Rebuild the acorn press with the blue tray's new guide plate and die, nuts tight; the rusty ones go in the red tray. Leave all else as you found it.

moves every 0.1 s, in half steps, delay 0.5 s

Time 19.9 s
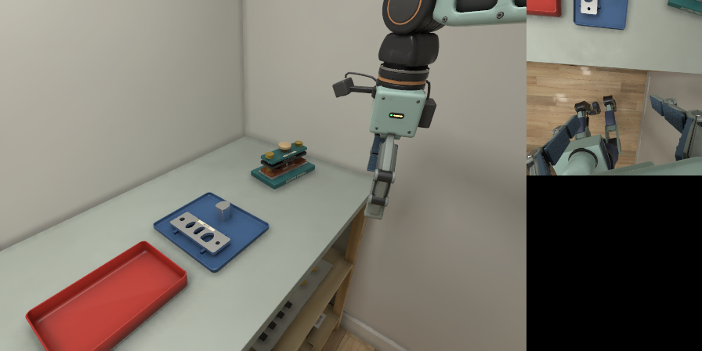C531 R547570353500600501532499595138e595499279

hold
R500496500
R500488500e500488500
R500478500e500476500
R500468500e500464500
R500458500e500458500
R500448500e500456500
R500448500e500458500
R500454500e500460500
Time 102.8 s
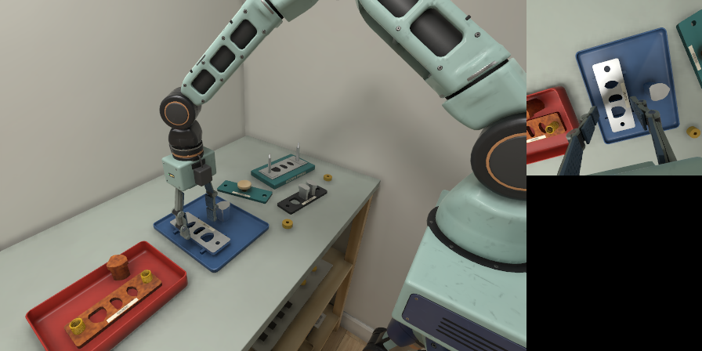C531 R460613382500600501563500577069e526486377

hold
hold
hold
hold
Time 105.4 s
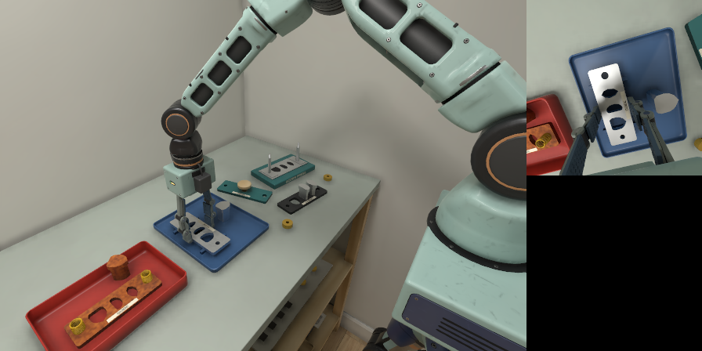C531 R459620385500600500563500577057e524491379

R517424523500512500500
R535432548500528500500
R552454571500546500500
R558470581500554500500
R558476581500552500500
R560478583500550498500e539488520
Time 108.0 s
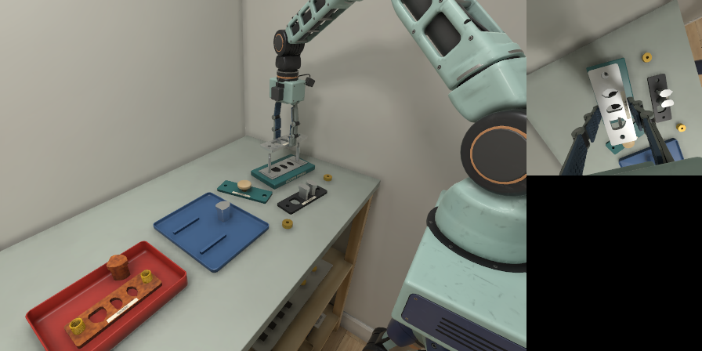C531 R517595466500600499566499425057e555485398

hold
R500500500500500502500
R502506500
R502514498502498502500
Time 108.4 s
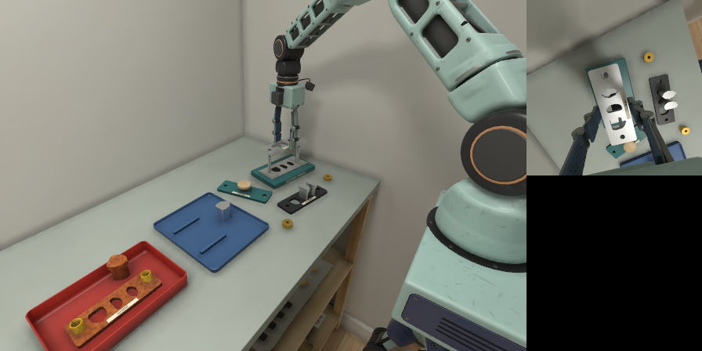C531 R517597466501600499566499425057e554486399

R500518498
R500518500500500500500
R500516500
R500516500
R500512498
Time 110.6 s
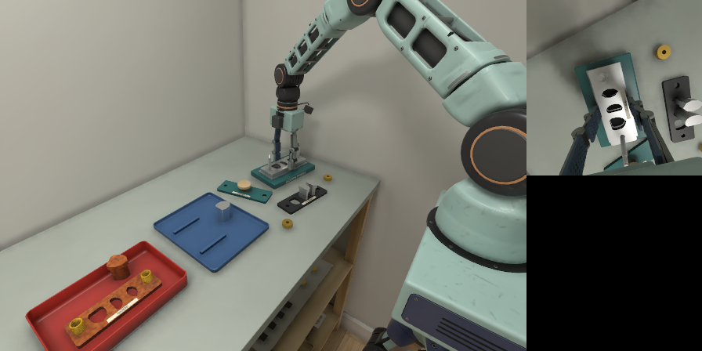C531 R517616466499600500567500425057e552495404

hold
hold
hold
hold
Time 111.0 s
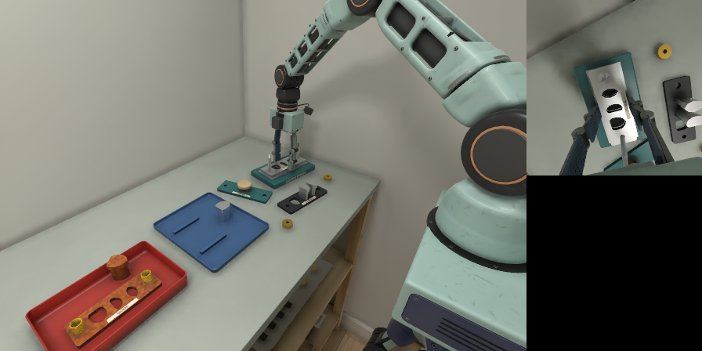C531 R517616466499600500567501425057e552495404

R502484500
R500464500e510482493
R500438498e513468485
R496424494500498500465e511460477
R481426473500492500500e504454468
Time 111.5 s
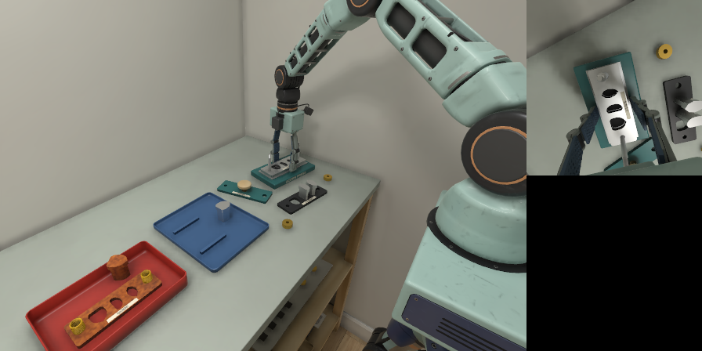C531 R517616466499600500567501425069e552495404

R465440446498484498500e496454460
R450466427500478498500
R444490417500474500500
R443502413498472500500
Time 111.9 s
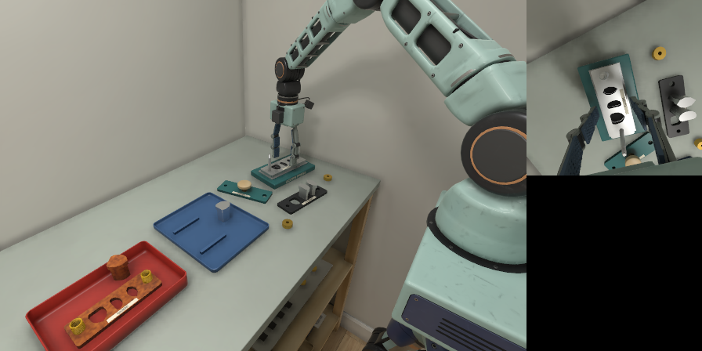C531 R517609466499600500567501425069e553491402

R441502413498472500500
R441502415500474500500
R443502415500474500500
R443504415500474500500
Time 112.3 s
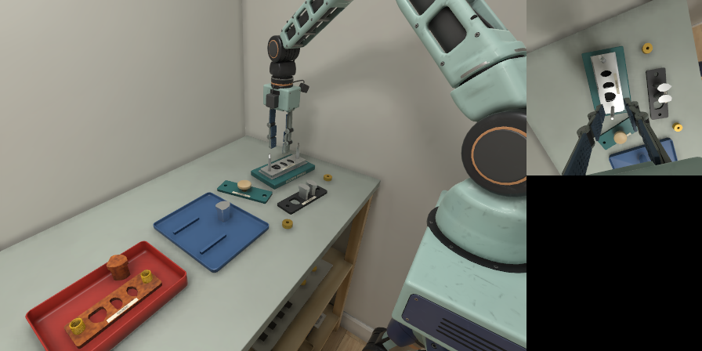C531 R510596456499600500574501433037e553481394

R443504413498472500500
R443502415498474500500e479494477
R443502415500474500500e479496477
R443502415500472500500
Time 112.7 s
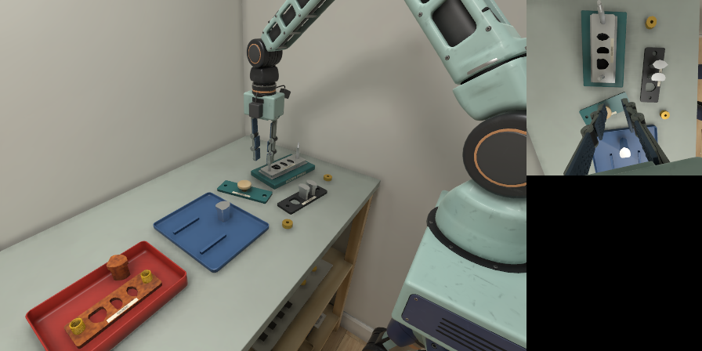C531 R497597436500600500587501450034e548476385

R443502415500474500500
R441502413498474500500
R443504413498474500500
R443504415500472500500
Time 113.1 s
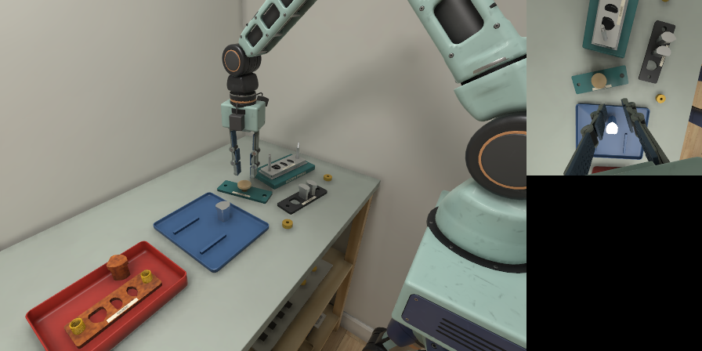C531 R485597417500600500595500468034e543474379

R441504413500472500500
R443502415500474502500
R443502415500474502500
R441502415500474500500e465520478
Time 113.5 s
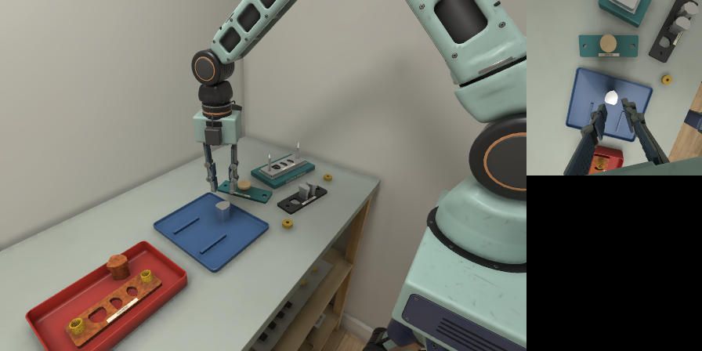C531 R472598398500600500599500488034e536474372

R441504413500472500500
R443506415500472500500
R444510417498474500500
R456528433498480500500
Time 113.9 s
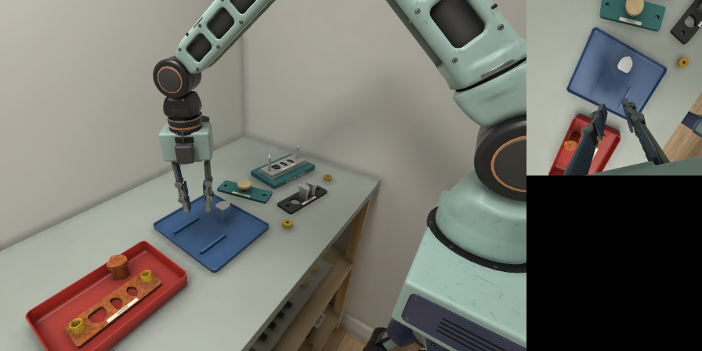C531 R461598381500600500600500506034e529476366

R467546452500484502500
R483546475
R493536490
R498516500
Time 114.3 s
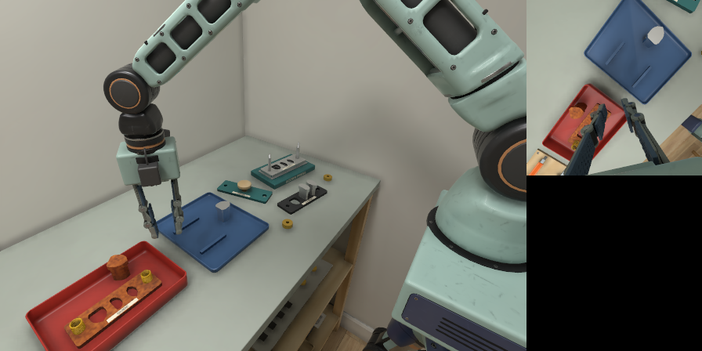C531 R447599360500600501596500530034e520481360

hold
hold
R500500500
hold
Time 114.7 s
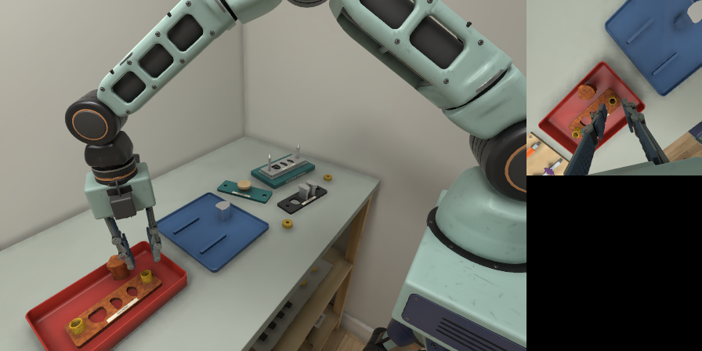C531 R439607349501600500591499541034e512489355

hold
hold
hold
hold
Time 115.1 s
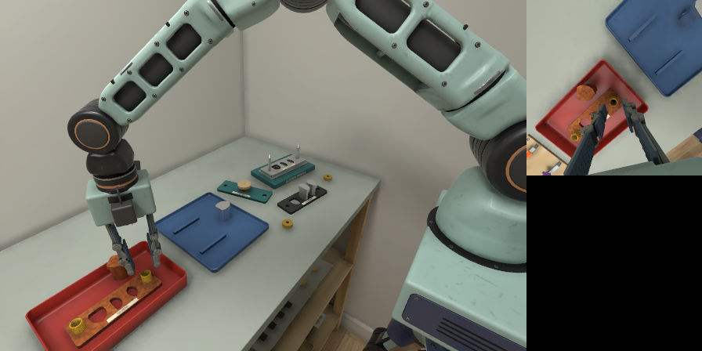C531 R439609348500600500592500540034e512490355

R500512502
R498524502500498500500
R498532502
R498536500
R500532500
R500524500
R502514500
hold
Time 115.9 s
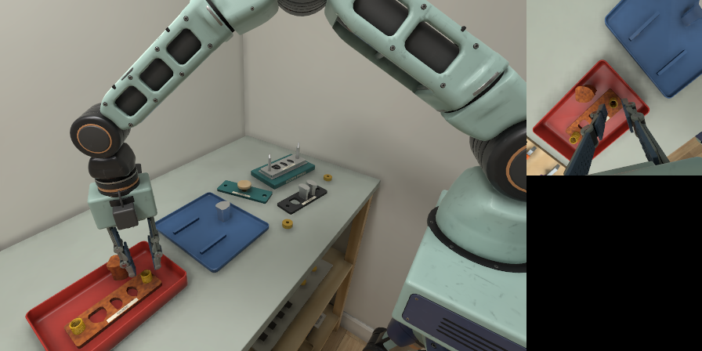C531 R439612349500600500591500541034e511491356

hold
R500498500500500500481
hold
hold
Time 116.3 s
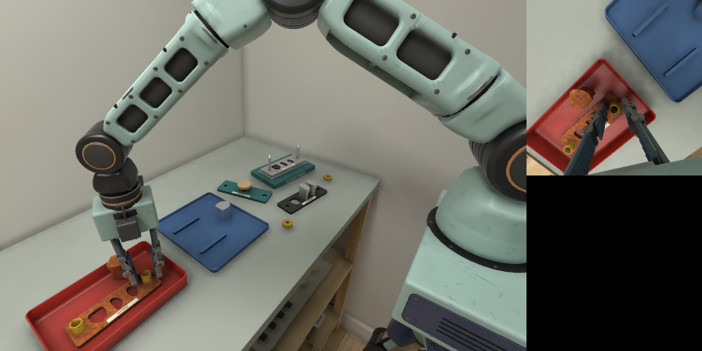C531 R439619349500600500591500541034e508495356

hold
hold
hold
R500500500500500500495
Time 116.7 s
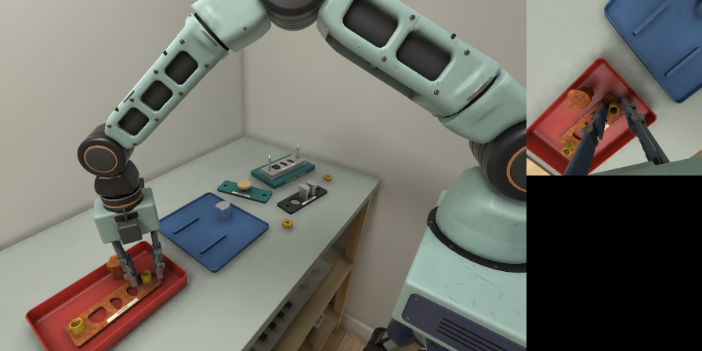C531 R439619349500600500591500541034e508495356

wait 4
R500484500
R500466502
R506444508500502500500
R517436521500506498500e531462516
R534450546500512500500
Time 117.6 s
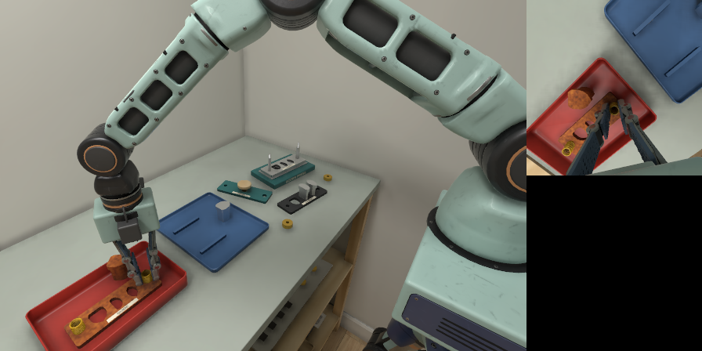C531 R439619349500600500591500541019e508495356

R550474571498518500500
R558486581498520498500
R560488583500520498500
R561488585500522498500
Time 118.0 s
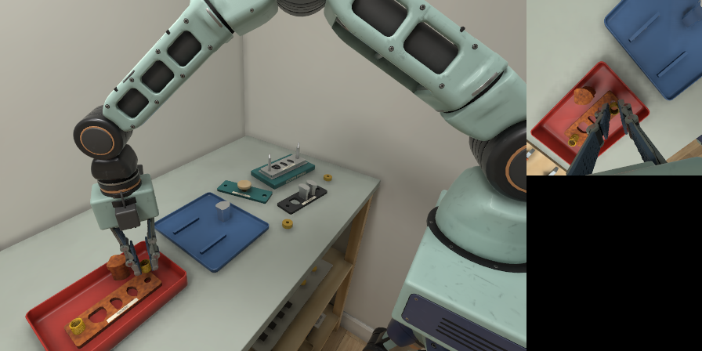C531 R440610350500600500592500540019e511491356

R560490581500520500500
R558490583500520500500
R560490583500522498500
R560488583500520498500
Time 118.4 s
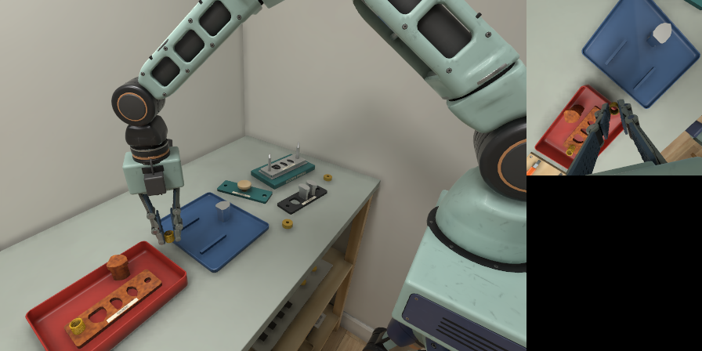C531 R451604366500600500596500528019e520483362

R560488581500520498500e540488530
R560490581502520500500
R559490585502520500500
R560490583500520500500
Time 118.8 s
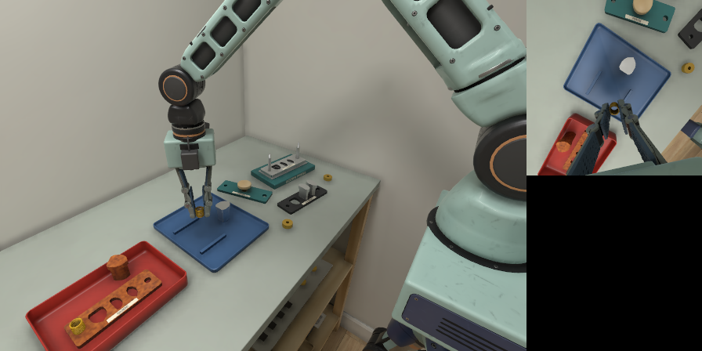C531 R464602384500600500599500512019e529477368

R558488581500522498500
R558488583500522498500
R558490583500520500500
R560490581502520500500
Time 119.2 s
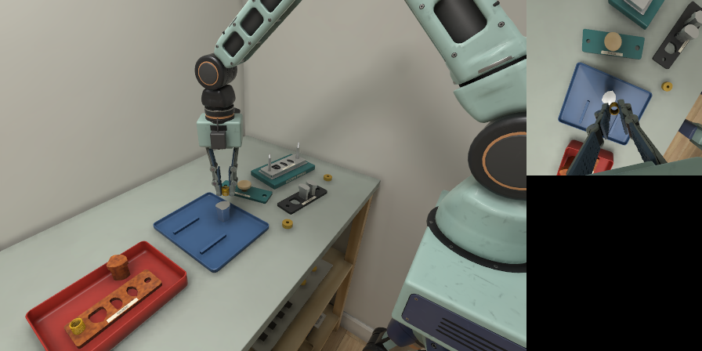C531 R477599402500600500600500497019e538474375

R560488583502520500500e534506530
R558488581500520500500
R560490583500520500500
R558490581500520500500
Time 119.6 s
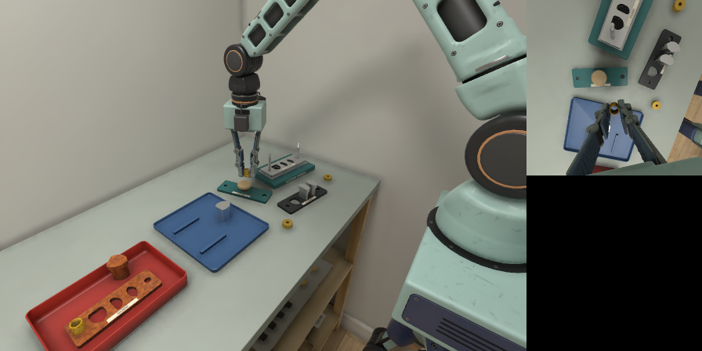C531 R489597421500600500598500480019e545473380

R558490581502520500500
R561490585502522500500
R560490583500520500500
R560490583500520498500
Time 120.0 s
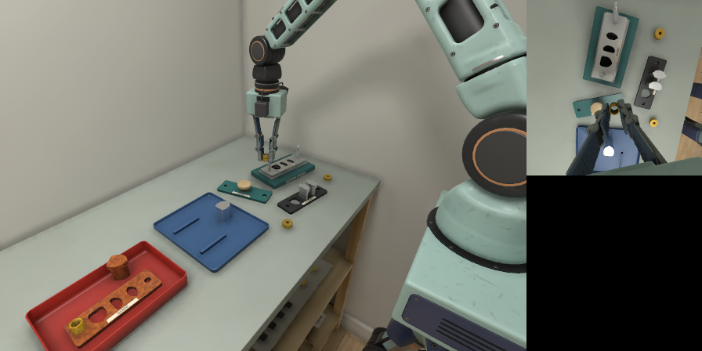C531 R503595439500600500594500466019e552474386

R556492579502520498500
R550502571502518500500
R543514558502516500500
R526524535
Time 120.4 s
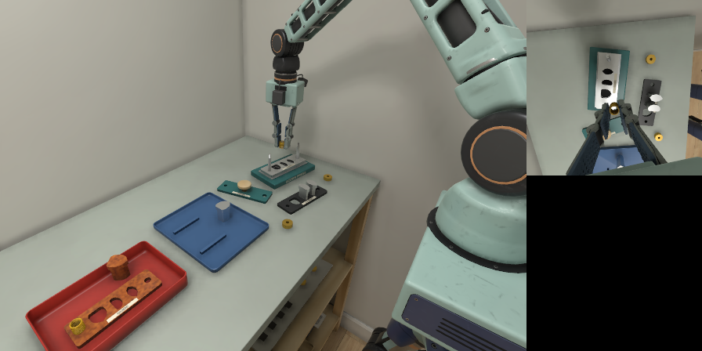C531 R516592458500600500587500451019e557478393

R509526515
R500516502
R498506500500500500500
hold
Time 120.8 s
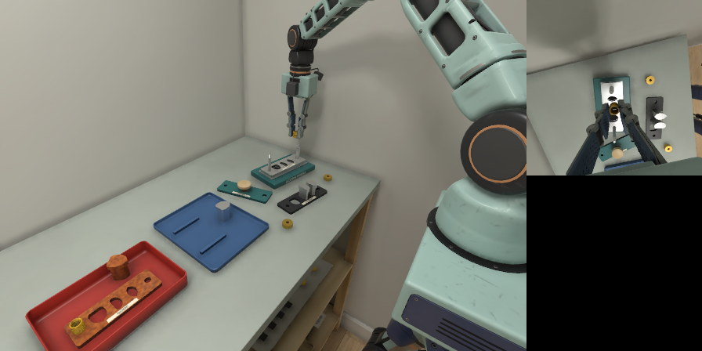C531 R527592474500600500579500439019e560485400

hold
hold
hold
hold
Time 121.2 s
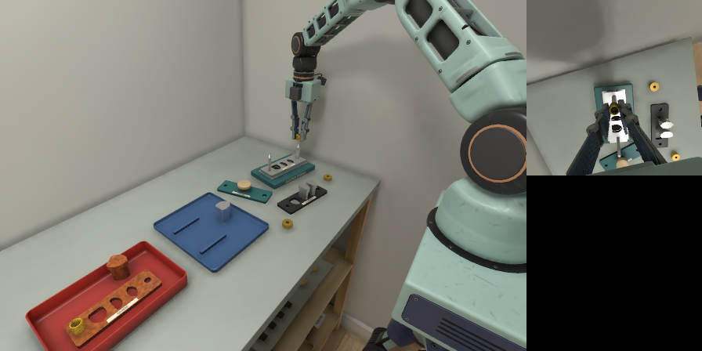C531 R530596478500600500578500437019e561489404

hold
R500504500
R500510498500500502500
R500516498
R500520500e508508508
R500522500
R502522500
R502518500
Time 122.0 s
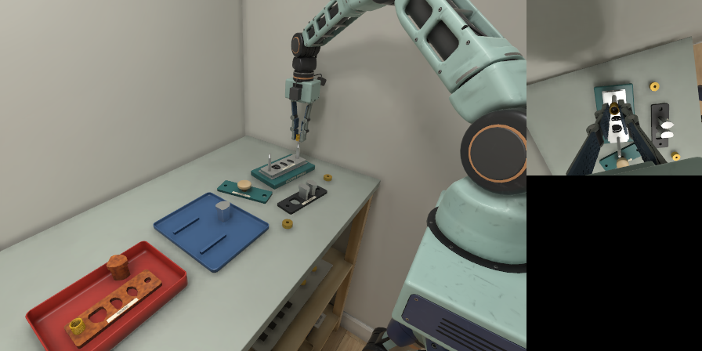C531 R529597478500600500578500437019e561490404

R500516500
R500510500
hold
hold
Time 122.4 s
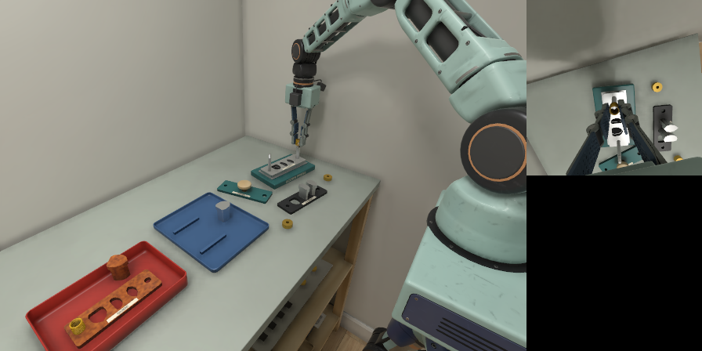C531 R530601477499600500578501437019e562491405

R500510500
R500522500
R500534500
R500536500
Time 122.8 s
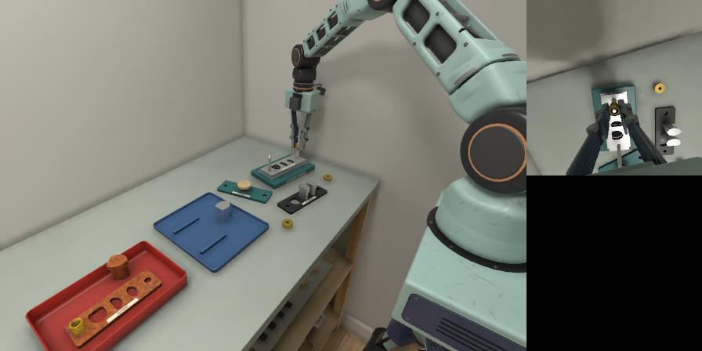C531 R530604477499600500578501437019e562493406

R500528500
R500518500
R500512500
R500510500
hold
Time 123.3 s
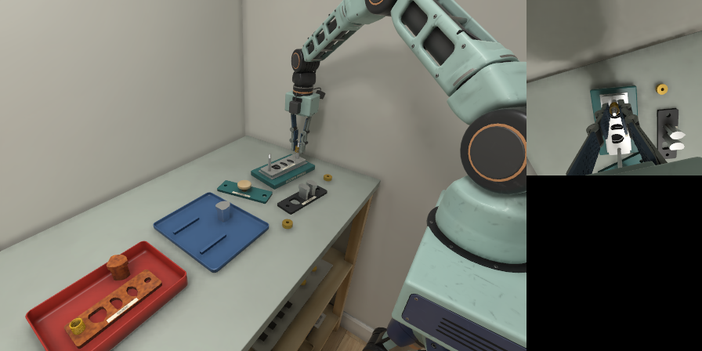C531 R530608477499600500578501437019e561495407

hold
R500504500500500500514
hold
hold
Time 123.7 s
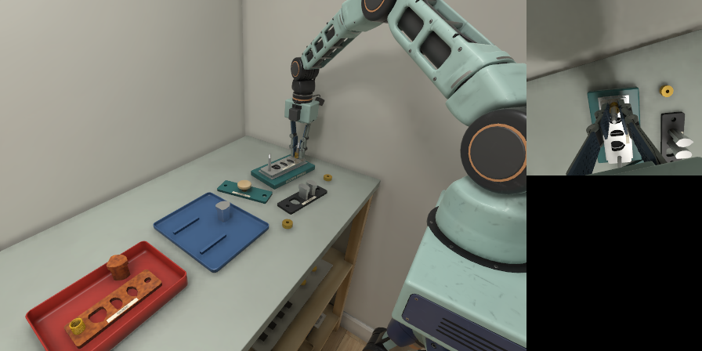C531 R530613477499600500578501437019e561497409

hold
R500500500
hold
hold
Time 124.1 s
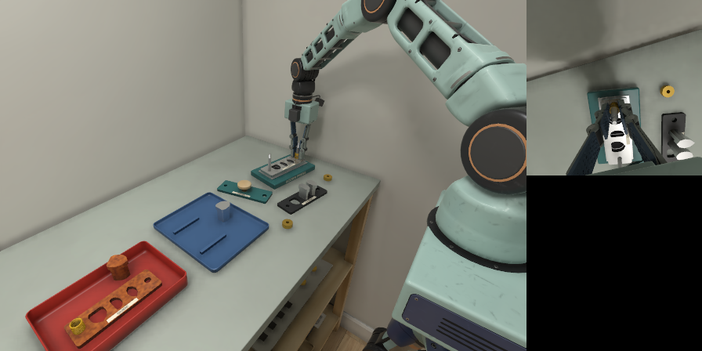C531 R530613478499600500578501437020e560498409

R500482500
R500462500
R500438500
R498426496
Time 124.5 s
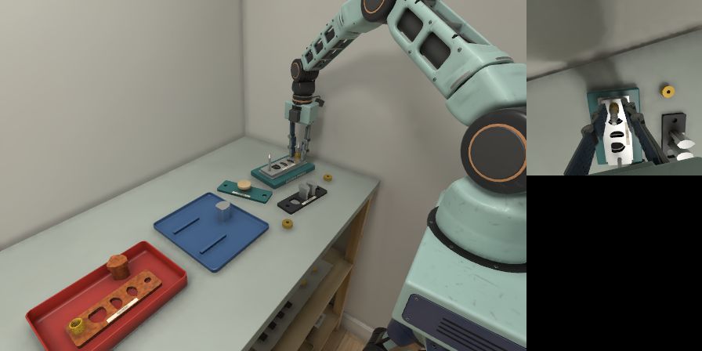C531 R530614477499600500578501437033e560498409

R489420483500496500500
R474430467500492500500
R455460441500486500500
R442492421498482500500
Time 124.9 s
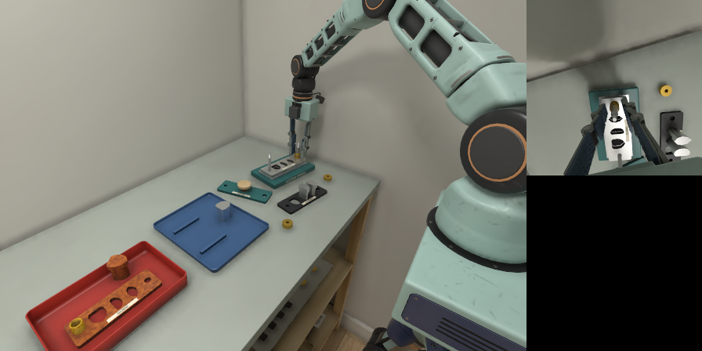C531 R530611478499600500578501437033e561495408

R439506415498480498500e482470467
R437508412500478498500
R437508412500478500500
R437506412498480500500
